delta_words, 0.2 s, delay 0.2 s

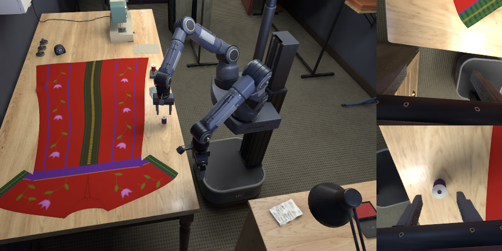R -92 1099 1189, 0 100 0, -100 0 -4, 58. L 84 1057 790, 0 100 0, -24 0 97, 110. Base. Camera 1980, 3 71 70, 100 -4 0

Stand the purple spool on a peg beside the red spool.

R down 54 L right 0 tipaway 0
